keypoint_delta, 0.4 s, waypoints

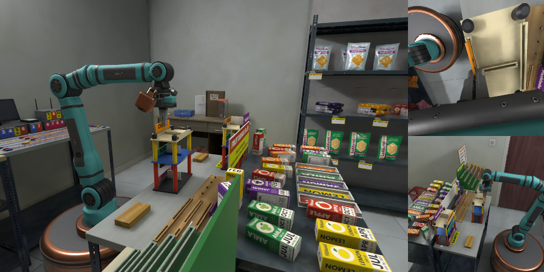R -181 183 989, 0 100 0, 97 0 -26, 2. Base. Camera 458, 0 24 97, 100 -1 0

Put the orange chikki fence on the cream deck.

R500516500504499498496499501 B500500500
